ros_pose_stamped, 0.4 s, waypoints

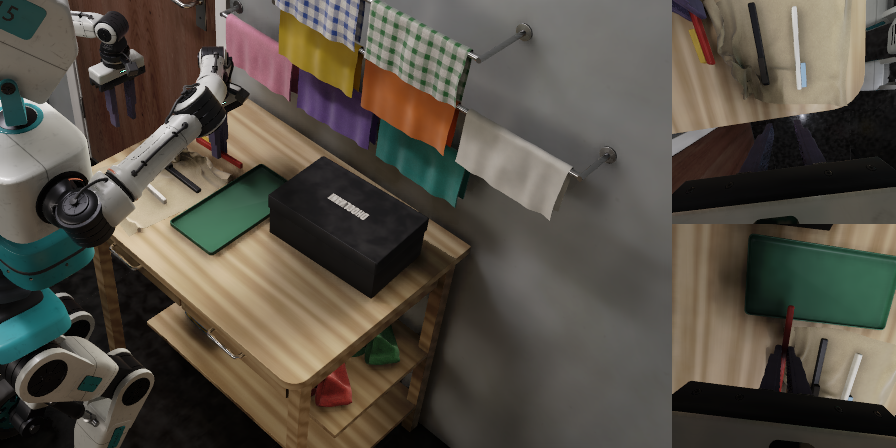R 549 -39 67, -2 -7 -100, -100 0 2, 10. L 425 182 108, 1 0 -100, -100 1 -1, 39. Base. Camera -542 -1353 1480, 55 46 -70, 69 -72 7
right_pose: {position: {x: 0.5486, y: -0.0394, z: 0.0674}, orientation: {x: 0.708, y: -0.705, z: 0.016, w: 0.033}}
right_gripper: {position: 0.0099}
left_pose: {position: {x: 0.4253, y: 0.1819, z: 0.1083}, orientation: {x: -0.705, y: 0.709, z: -0.001, w: 0.003}}
left_gripper: {position: 0.0385}
base: {forward: 0.0000, left: 0.0000, turn_left: 0.000}

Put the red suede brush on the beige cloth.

right_pose: {position: {x: 0.5195, y: -0.0273, z: 0.0682}, orientation: {x: 0.847, y: -0.531, z: 0.006, w: 0.032}}
right_gripper: {position: 0.0000}
left_pose: {position: {x: 0.4253, y: 0.1816, z: 0.1085}, orientation: {x: -0.705, y: 0.709, z: -0.001, w: 0.003}}
base: {forward: -0.0002, left: 0.0000, turn_left: 0.000}
